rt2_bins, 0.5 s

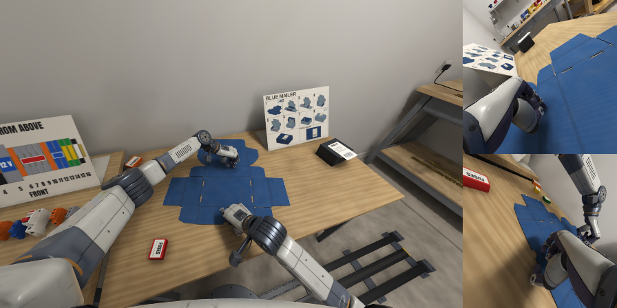R 361 3 9, 14 12 -98, 73 65 18, 17, tips 17 25 107, 17 70 107, 6 43 74, -10 40 66, -22 39 60. L 639 -9 18, -2 -18 -98, -15 97 -17, 0, tips 21 -44 80, 17 -48 124, 6 -43 75, -10 -40 66, -22 -39 59. Base. Head 0 45. Camera 132 0 616, 71 0 -71, 0 -100 0

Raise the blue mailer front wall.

0 131 128 120 128 128 128 210 128 128 128 128 128 128 128 128 128 128 128 128 128 128 128 127 128 120 128 128 128 255 128 128 128 128 128 128 128 128 128 128 128 128 128 128 128 128 128 128 128 128
